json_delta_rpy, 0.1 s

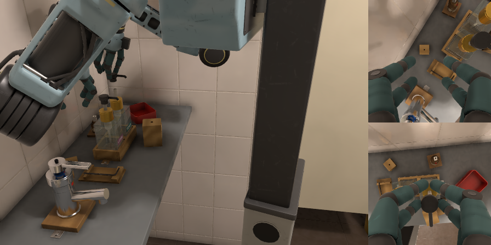R 443 -137 1066, 30 4 -95, 15 -99 0, 1, tips 19 -9 129, 19 8 127, -19 20 131, -19 -20 131. L 427 42 1048, 30 -16 -94, -68 -73 -9, 39, tips 19 28 131, 19 -28 131, -19 -28 131, -19 28 131. Base. Camera -150 623 1376, 36 -81 -47, -92 -39 -2

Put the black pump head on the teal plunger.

{"right": {"position": {"x": -0.1, "y": 0.1, "z": -4.4}, "rotation": {"roll": -0.1, "pitch": 1.1, "yaw": 0.0}, "grip": 0.02, "thumb": {"thumb_x": 0.0, "thumb_y": 4.7, "thumb_z": -1.0}, "index": {"index_x": 0.0, "index_y": -6.3, "index_z": -1.9}, "middle": {"middle_x": 0.0, "middle_y": -6.4, "middle_z": -1.9}, "ring": {"ring_x": 0.0, "ring_y": 6.5, "ring_z": -1.9}}, "left": {"grip": 0.36}}
